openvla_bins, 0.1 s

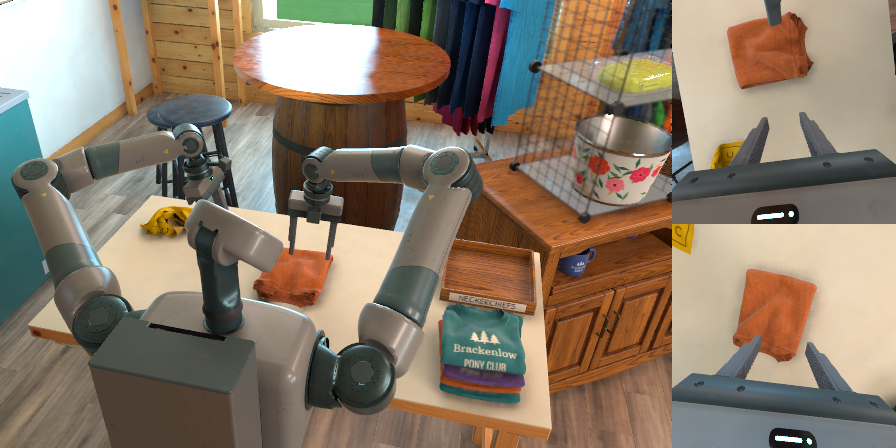R -66 70 1574, -12 79 60, 99 15 0, 82. L -297 16 1607, 23 83 51, -23 55 -80, 57. Base. Camera 1045, 2 -83 -55

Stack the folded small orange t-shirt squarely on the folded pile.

129 129 126 130 117 120 158 131 130 126 129 127 128 114 128 128 128
